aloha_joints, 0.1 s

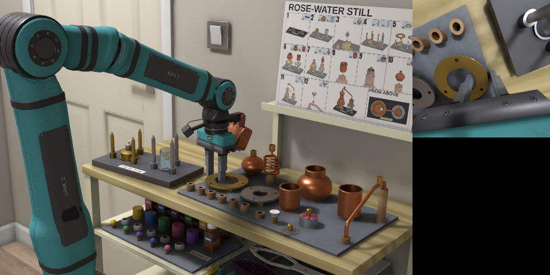R joints -7 -12 126 0 66 6, 500 57 27, 0 0 -100, -2 100 0, 40. Camera -443 -1133 598, 58 76 -29, 80 -61 0
[-0.130, -0.210, 2.196, -0.001, 1.152, 0.107, 0.36]

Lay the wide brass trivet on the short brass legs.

[-0.130, -0.208, 2.202, -0.001, 1.144, 0.107, 0.36]
